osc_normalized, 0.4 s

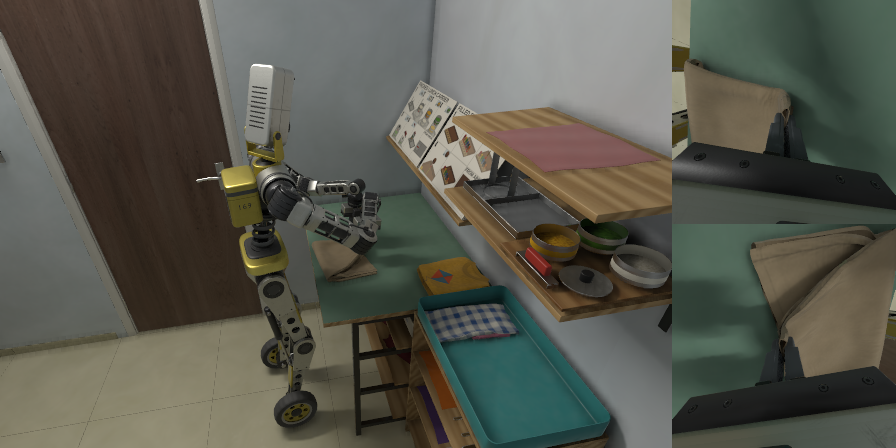R 404 -27 861, -14 0 -99, -99 3 14, 5. L 397 106 861, -14 0 -99, 99 -2 -14, 4. Base. Camera -124 -1307 1826, 26 81 -53, 94 -33 -5

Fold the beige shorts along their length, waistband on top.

[0.000, 0.000, 0.000, 0.000, 0.000, 0.000, 1.00, -0.003, 0.000, -0.004, 0.000, 0.000, 0.000, 1.00, 0.084, 0.000, 0.000]
